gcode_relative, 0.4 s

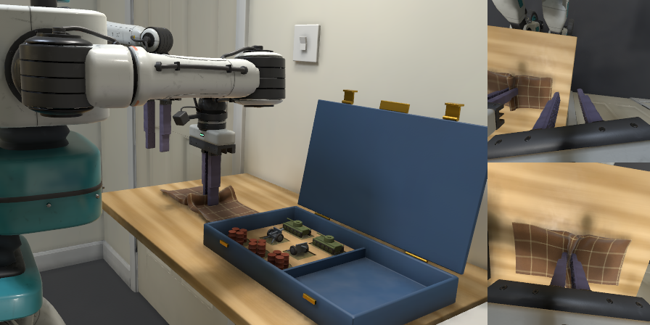R 419 76 14, 0 0 -100, -7 100 0, 11. L 361 269 107, 0 0 -100, -34 94 0, 44. Base. Camera -63 -913 364, 48 84 -23, 87 -49 3

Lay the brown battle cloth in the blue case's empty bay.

T1 G91 G1 X-0.2 Y0.4 Z11.2 A0.2 B0.1 C0.0 S4.0
